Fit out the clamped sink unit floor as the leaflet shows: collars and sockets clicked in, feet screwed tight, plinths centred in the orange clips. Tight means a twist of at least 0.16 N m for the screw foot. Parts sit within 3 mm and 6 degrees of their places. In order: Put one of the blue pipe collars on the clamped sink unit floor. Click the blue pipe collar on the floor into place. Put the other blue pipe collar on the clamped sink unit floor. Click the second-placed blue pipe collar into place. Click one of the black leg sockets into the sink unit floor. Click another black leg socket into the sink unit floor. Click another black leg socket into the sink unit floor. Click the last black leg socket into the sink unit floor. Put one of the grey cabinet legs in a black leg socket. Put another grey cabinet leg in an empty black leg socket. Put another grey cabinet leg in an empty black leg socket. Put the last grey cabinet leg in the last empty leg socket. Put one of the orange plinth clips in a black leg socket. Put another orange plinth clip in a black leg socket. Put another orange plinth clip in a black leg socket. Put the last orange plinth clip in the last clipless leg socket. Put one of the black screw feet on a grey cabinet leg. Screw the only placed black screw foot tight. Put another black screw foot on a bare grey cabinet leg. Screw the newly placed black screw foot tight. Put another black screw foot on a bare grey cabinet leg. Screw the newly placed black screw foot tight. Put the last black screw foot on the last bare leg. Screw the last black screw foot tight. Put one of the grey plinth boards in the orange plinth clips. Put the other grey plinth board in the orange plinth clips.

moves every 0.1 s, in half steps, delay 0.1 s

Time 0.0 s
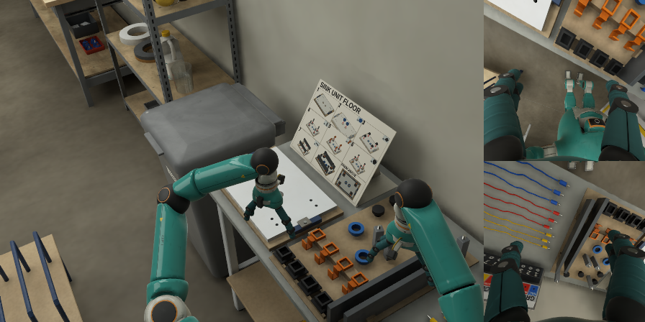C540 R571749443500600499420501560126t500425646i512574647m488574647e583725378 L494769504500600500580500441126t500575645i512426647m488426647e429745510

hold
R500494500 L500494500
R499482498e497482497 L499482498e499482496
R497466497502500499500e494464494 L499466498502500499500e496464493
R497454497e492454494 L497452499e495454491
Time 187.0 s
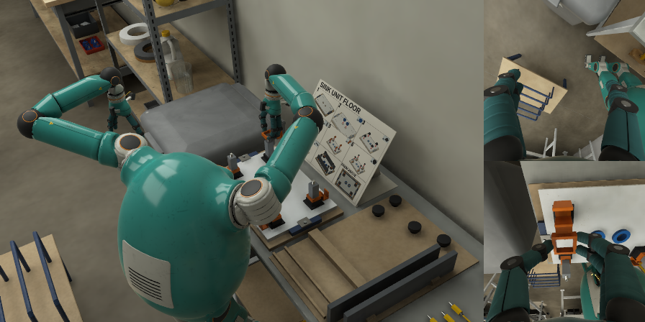C540 R498785633483598487549497413031t500476645i512524646m488524646e529729568 L368770631500600500584500446126t500575645i512426647m488426647e314719580

hold
R500506500
R502512499500502500500
R502516499501502502500
R502514499
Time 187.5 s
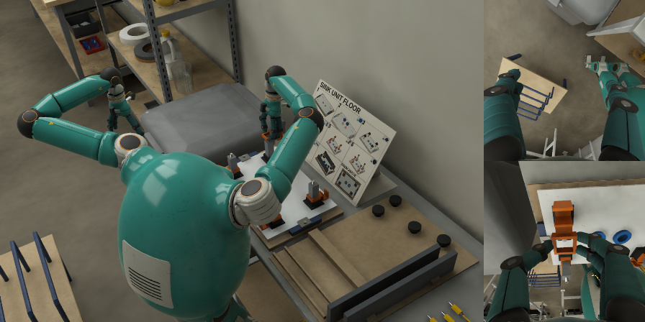C540 R499787633483598487549497413031t500476645i512524646m488524646e529730568 L368770631500600500584500446126t500575645i512426647m488426647e314719580

R500514500
R500512500
R500510500
R500510500
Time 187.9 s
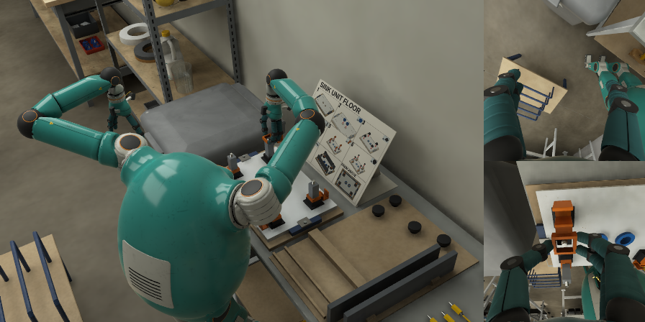C540 R499790633482598488549498413031t500476645i512524646m488524646e530732568 L368770631500600500584500446126t500575645i512426647m488426647e314719580

R500512500
R500512500
R500508500
hold
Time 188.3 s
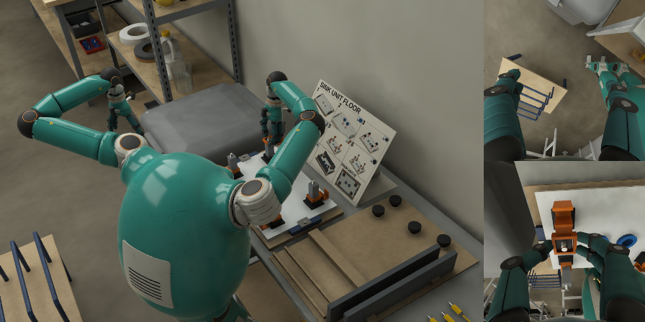C540 R499792633482598488549498413031t500476645i512524646m488524646e530733568 L368770631500600500584500446126t500575645i512426647m488426647e314719580

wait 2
R500508500
R500518500
R500528500
R500534500
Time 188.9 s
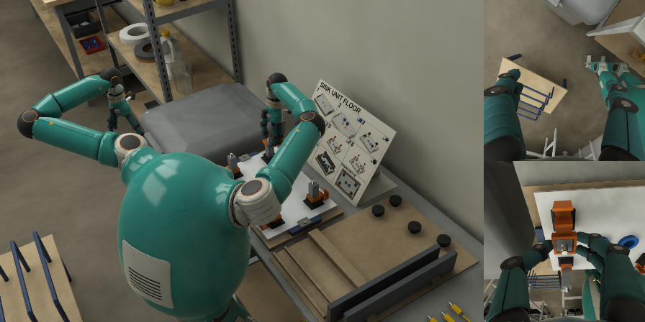C540 R499794632482598488549498413031t500476645i512524646m488524646e530734568 L368770631500600500584500446126t500575645i512426647m488426647e314719580

R500538500
R500538500
R500534500
R500532500
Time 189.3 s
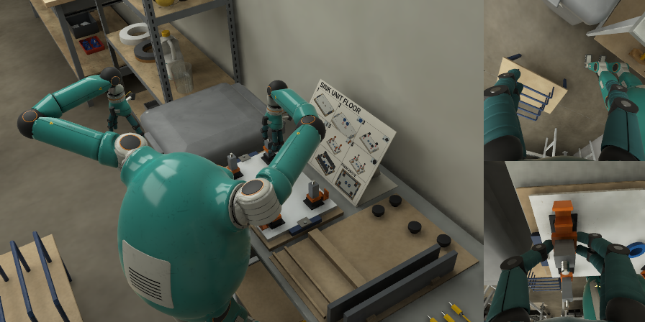C540 R499803632482598488549498413031t500476645i512524646m488524646e530739569 L368770631500600500584500446126t500575645i512426647m488426647e314719580

R500524500
R500516500
hold
hold
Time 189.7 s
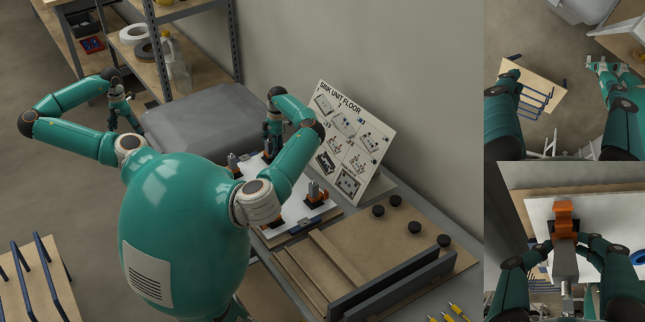C540 R499807632482598488549498413031t500476645i512524646m488524646e530741569 L368770631500600500584500446126t500575645i512426647m488426647e314719580

Rt500507498i500494499m500494499
Rt500502500i500498500m500498500
Rt500499500i500501500m500501500
Rt500498500i500502500m500502500
Rt500497500i500503500m500503500
R500502500t500496500i500504500m500504500
Rt500495500i500504500m500504500
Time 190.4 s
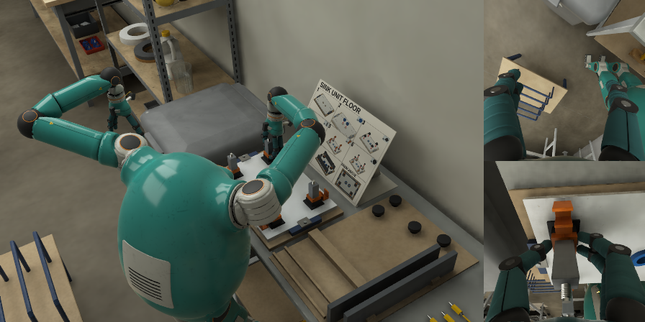C540 R499808632482598488549498413037t500473645i512527647m488527647e530741569 L368770631499600500584500446126t500575645i512426647m488426647e314719581

hold
Rm500502500
Rt500499500i500501500
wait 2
R500486500
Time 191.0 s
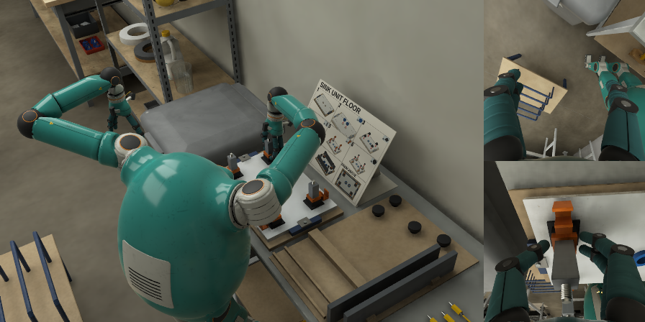C540 R499808632482598488549498413045t500468645i512531647m488531647e530741569 L368770631500600500584500446126t500575645i512426647m488426647e314719580

R500468500
R500440500e499460498
R500416500e499448496
R505392494
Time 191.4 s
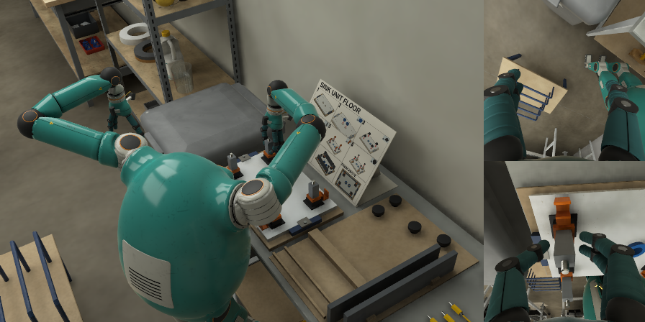C540 R499798632482598488549498413045t500468645i512531647m488531647e531737568 L368770631500600500584500446126t500575645i512426647m488426647e314719580

R514384485499504498500
R541398462499512496500
R569428439498520494500t500496500i500504500m500504500
R589462422498526492500
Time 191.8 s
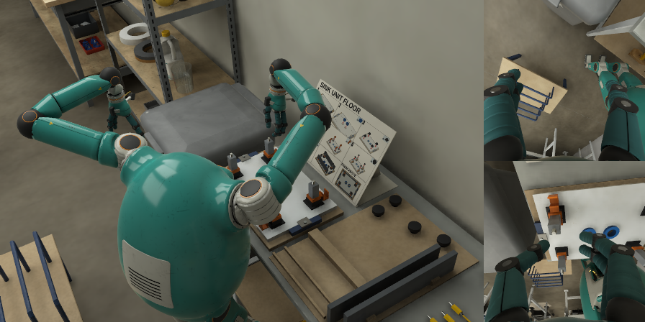C540 R505776627484598489543497410045t500468645i512531647m488531647e534724564 L367770631500600500584500446126t500575645i512426647m488426647e314719580

R597488415498528492500
R599502413498528492500t500498500
R599502413500528492500
R598502411500528492500e554486397
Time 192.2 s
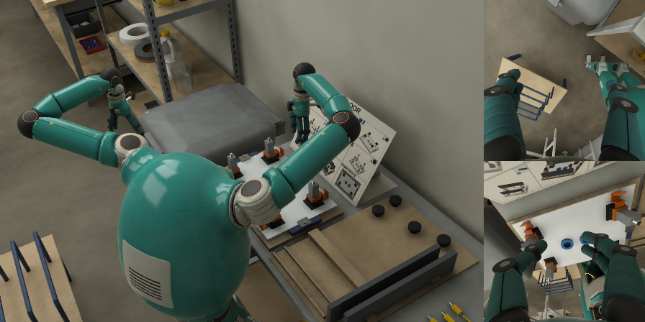C540 R526773609488599492523495403053t500464645i512534647m488534646e552719545 L368770631500600500584500446126t500575645i512426647m488426647e314719580

R598502411500528492500
R599500413500528492500
R599500413500528492500
R599502413500528494500
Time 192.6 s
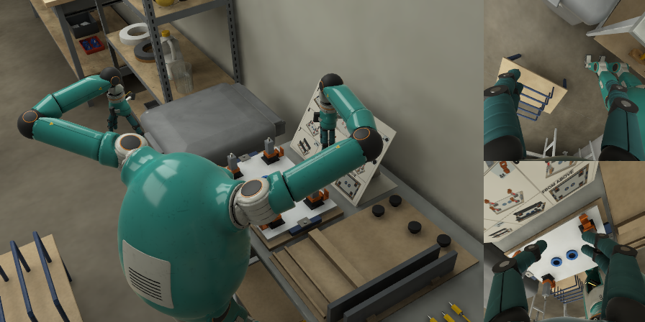C540 R548773590492600495501495400053t500464645i512534647m488534646e562717522 L368770631500600500584500446126t500575645i512426647m488426647e314719580

R599502413500528494500
R599502413501528491500
R597506415501528491500e499498416
R592526419502526493500e495500424
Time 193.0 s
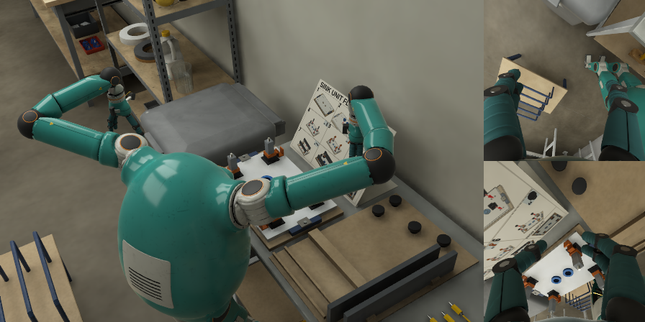C540 R572774568498600497477497403053t500464645i512534647m488534646e566718496 L368770631500600500584500446126t500575645i512426647m488426647e314719580

R584552426502524493500
R561588447501518496500
R535610470501510497500
R515610487
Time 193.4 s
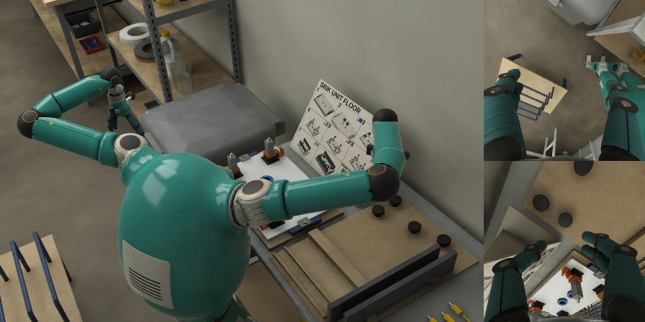C540 R585788557500600498465499406053t500464645i512534647m488534646e565720487 L368770631500600500584500446126t500575645i512426647m488426647e314719580

R503594497
R499568503
R498542501
R500518500
